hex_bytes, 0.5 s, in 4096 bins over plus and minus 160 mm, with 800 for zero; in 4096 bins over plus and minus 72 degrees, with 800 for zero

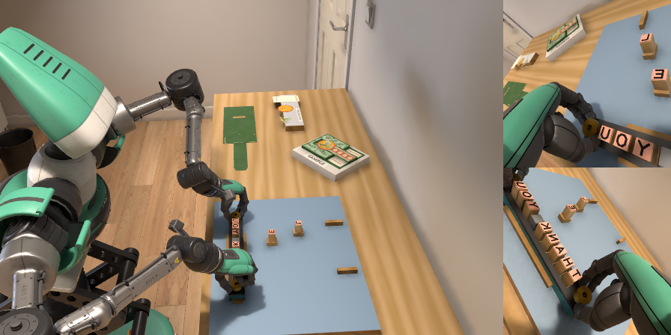R -62 838 744, 4 100 3, 85 -5 53, 22, tips 15 27 124, 24 64 125, 6 64 125, -10 40 66, -21 40 59. L -72 838 995, 4 100 3, -67 5 -74, 21, tips 15 -28 124, 24 -63 125, 7 -64 125, -10 -40 64, -21 -40 58. Base. Camera 899, -2 56 83, 100 3 0

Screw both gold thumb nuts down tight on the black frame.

8067FF80480C7EB9BEF2780684F7EB7FB7C47F17F87D97EF8018007CC80F80E7CF8047FD8007FC8179BDF2D8057ED7F97FE81E7FA7F581D7EE8028017C88017FA7DE800800800
